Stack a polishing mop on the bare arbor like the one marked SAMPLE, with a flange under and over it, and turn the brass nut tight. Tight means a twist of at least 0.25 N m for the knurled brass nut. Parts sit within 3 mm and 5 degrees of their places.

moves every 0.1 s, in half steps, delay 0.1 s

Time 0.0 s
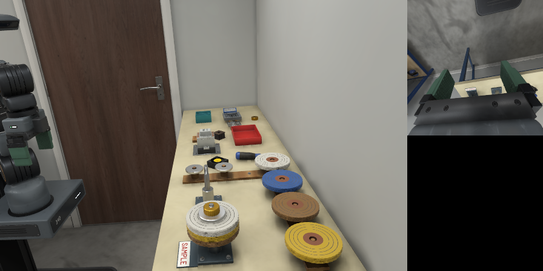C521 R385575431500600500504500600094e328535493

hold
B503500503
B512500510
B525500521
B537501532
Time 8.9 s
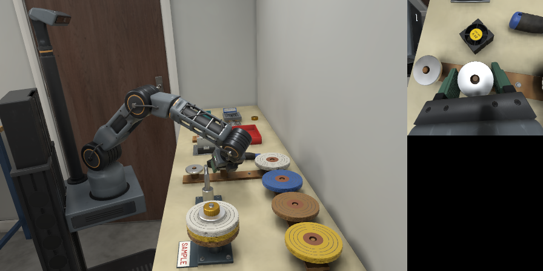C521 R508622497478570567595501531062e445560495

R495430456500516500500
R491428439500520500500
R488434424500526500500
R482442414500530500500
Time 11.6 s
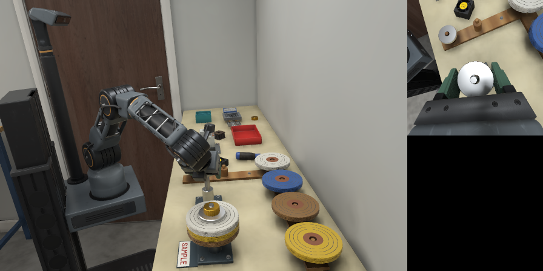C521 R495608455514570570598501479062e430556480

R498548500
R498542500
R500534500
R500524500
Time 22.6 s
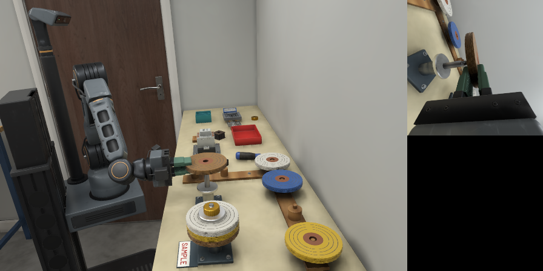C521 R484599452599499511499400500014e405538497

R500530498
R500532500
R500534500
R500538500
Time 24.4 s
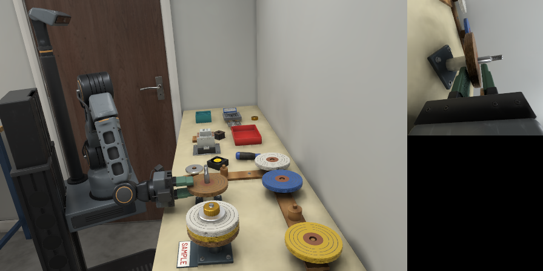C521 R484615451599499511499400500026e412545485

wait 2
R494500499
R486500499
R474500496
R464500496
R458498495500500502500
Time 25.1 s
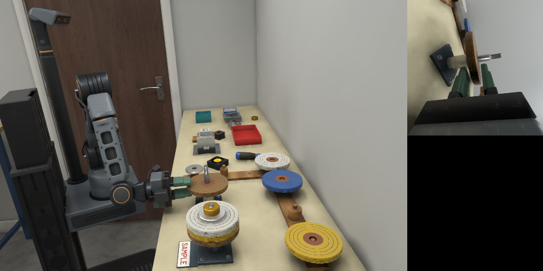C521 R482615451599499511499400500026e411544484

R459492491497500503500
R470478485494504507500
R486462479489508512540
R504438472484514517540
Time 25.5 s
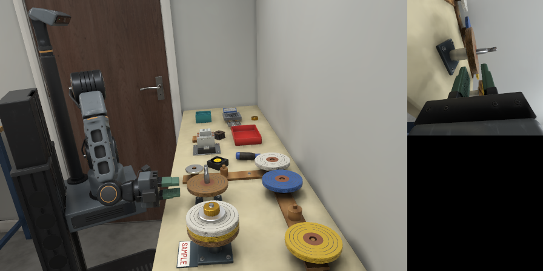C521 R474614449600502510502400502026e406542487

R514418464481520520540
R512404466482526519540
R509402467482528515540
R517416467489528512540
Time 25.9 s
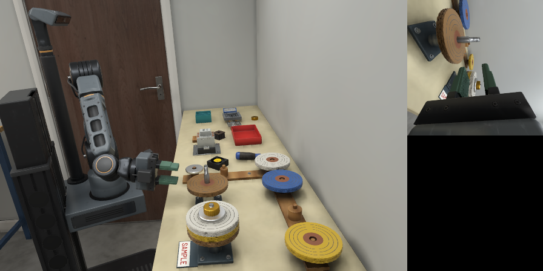C521 R475598442599516495516402513034e399536504

R531440462497528512540
R553474456507528514540
R571504454515528516532
R589526456519528516500
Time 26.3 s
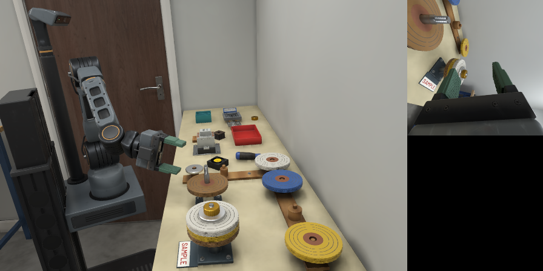C521 R481585434594525475528405511070e397535512

R597536460517528516500
R601540471517530514500
R603542479515532514500
R603538488512534511500
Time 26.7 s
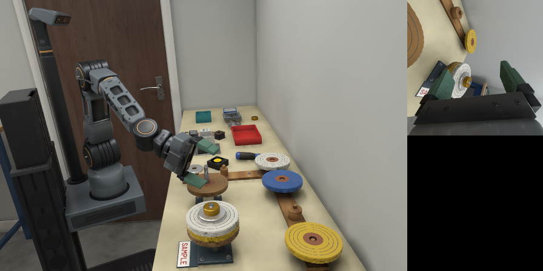C521 R501590426583539461539408492093e407537502

R601538489511534506500
R591534485507532504500
R583530477504530501500
R576528463501528496500
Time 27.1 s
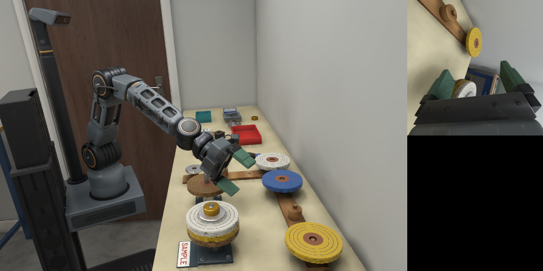C521 R522598423569547445540412475093e423544496

R571534454499528494500
R566540451499526494500
R559542456499522494500
R545542463499518496500
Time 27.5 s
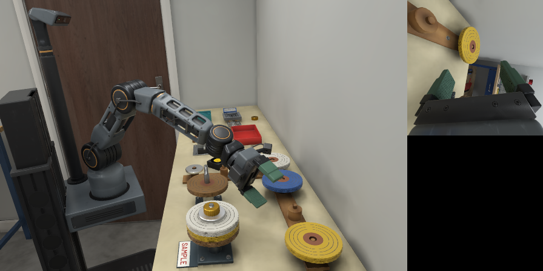C521 R537604414558545432530411467093e439556490

R533538472499512496500
R520528482498506498500
R511518488
R503510495500500500500
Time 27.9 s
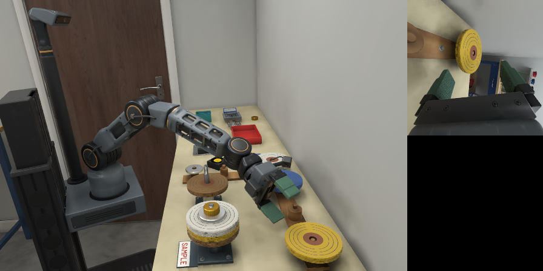C521 R544611408553543427524410465093e447567486

hold
R500500500
hold
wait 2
R505504495
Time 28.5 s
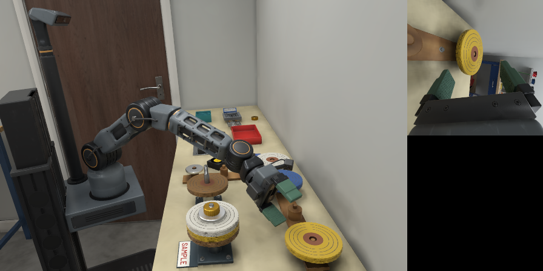C521 R545612407553543427524410465093e448568485

R509508488
R515512479
R518514475
R520516474
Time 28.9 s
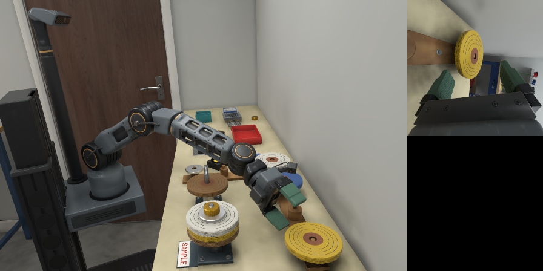C521 R547613404553543427524410465093e450571484

R517514477500500500492
R512510484
R506506491
R503502495
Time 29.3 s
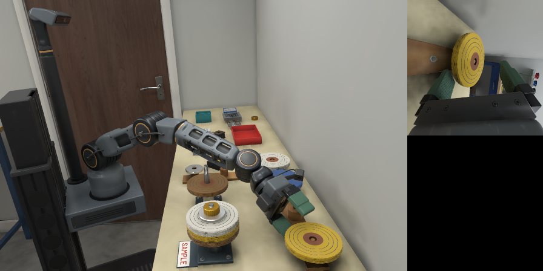C521 R550616400553543427524410465089e453579480

R502502498500500500492
hold
R500498500500500500492
hold
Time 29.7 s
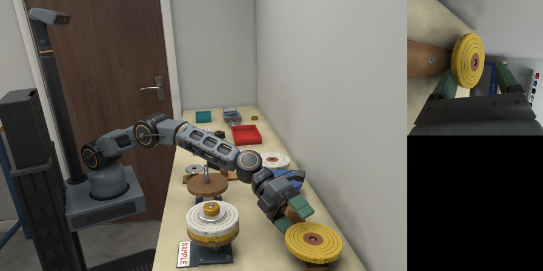C521 R550616400553543427524410465073e453581480

R500498500500500500492
hold
R500498500500500500492
R500500500
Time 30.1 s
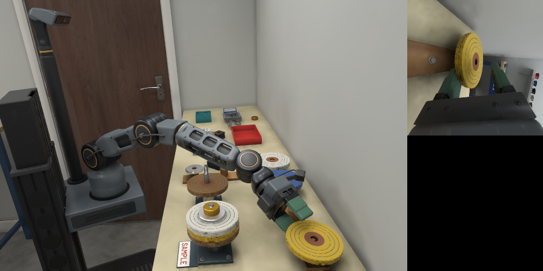C521 R550616400553543427524410465057e453580480

R500500500500500500492
hold
R500500500500500500492
hold
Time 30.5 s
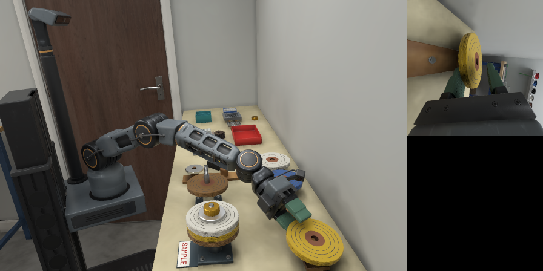C521 R550616400553543427524410464041e453580480

R500500500500500500492
hold
R500500500500500500492
hold
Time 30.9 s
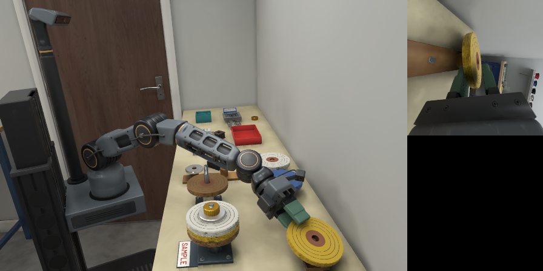C521 R550616400553543427524410464025e453580480

R500500500500500500492
hold
R500500500500500500494
hold
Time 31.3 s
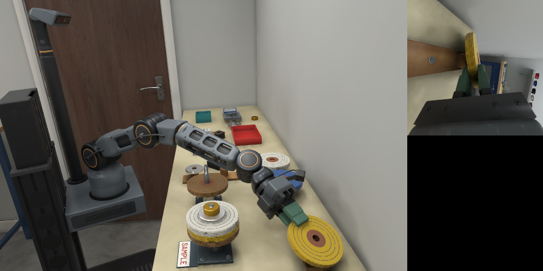C521 R550616400553543427524410465014e453580480

R500502502500500500494
hold
hold
R500494500
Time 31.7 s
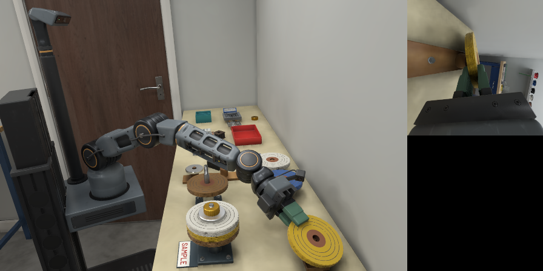C521 R550616400553542426524409465014e453580480

R500482500
R496460499497498497500
R492442498493496494500
R487430501490494490500
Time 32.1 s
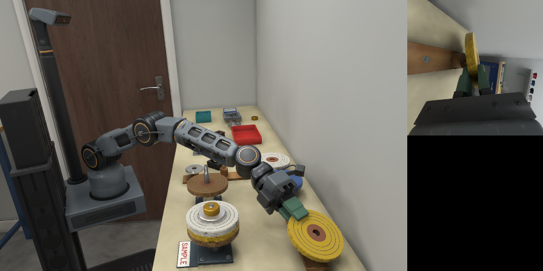C521 R550611400554541426523409466014e452579480

R484424507488490487500
R478426516488484487500
R474436525492480490500
R470452534497478493500
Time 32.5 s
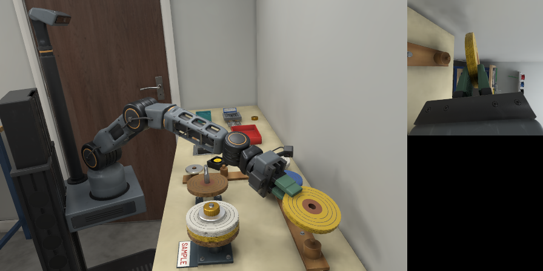C521 R546596402563531429518405475014e446568483

R464466541500480498500
R453478539502488502500
R446484533499496504500
R441484528495500503500
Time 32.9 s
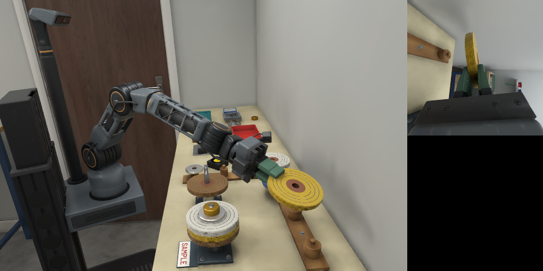C521 R537589410571531437521405477014e436555488

R441482528492504500500
R442480532491502496500
R447480538489498494500
R449480544489494494500
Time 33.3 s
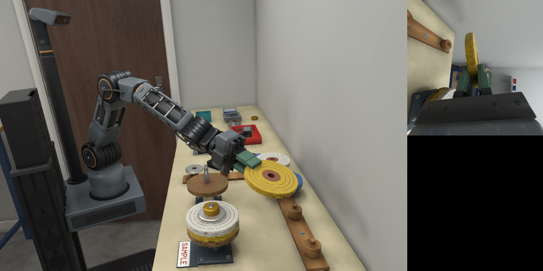C521 R525586417571527435520404482014e426546494

R454482553492490492500
R458486562494484490500
R460490571498480489500
R460498579500476492500
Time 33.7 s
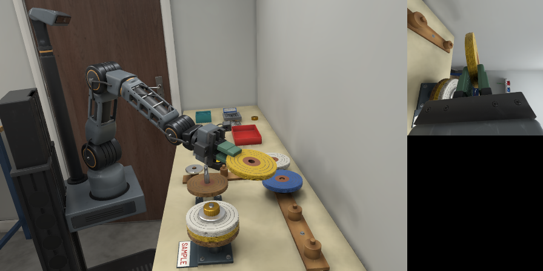C521 R515583428577520440516402489014e415539502

R461506584502472492500
R460514571500470492500
R456518552498470491500
R448522530492470490500
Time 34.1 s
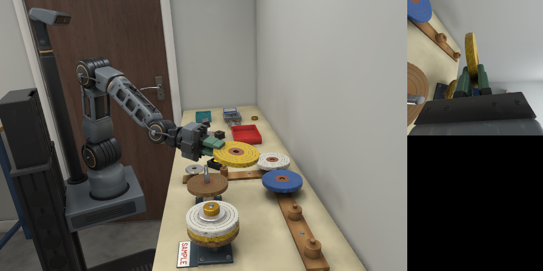C521 R506585444588515456513401492014e404536510

R443524516488470489500
R439526515490468488500
R438526519493466486500
R443528525499468487500
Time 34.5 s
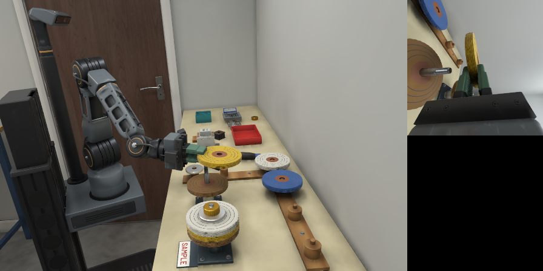C521 R493590448597506476507400500014e401535510

R454526525502474490500
R469520518502482492500
R484512509501490496500
R495506503500496498500
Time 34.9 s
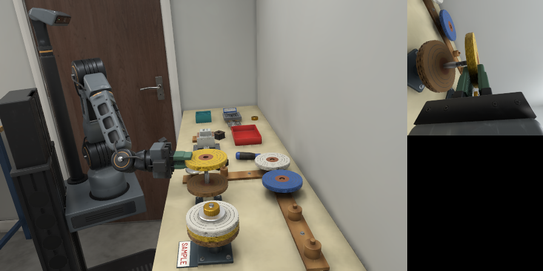C521 R484596453600501492501400500014e401536506

hold
hold
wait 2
R500500498
R500502498
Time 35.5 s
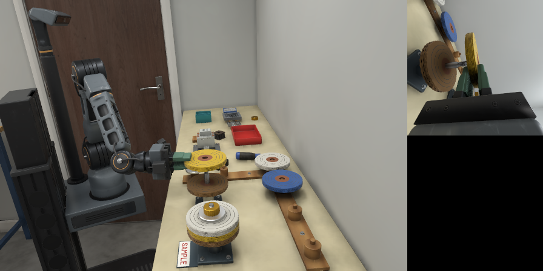C521 R484596453600501493501400500014e401536505

R500506498
R502510500
R502516500
R500520500
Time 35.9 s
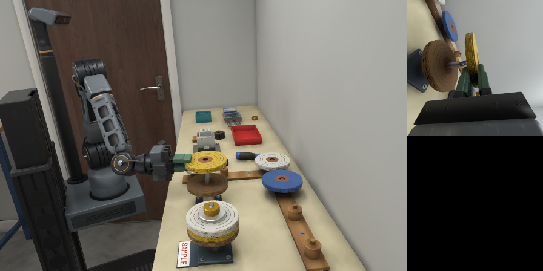C521 R484598453600500493500400500014e402536504

R500524500
R500526500
R500528500
R500528498
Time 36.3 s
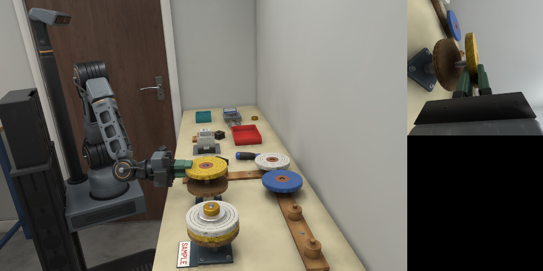C521 R485603453600500493500400500014e405537501

R500526500
R500524500
R502518500
R500510500500500500510
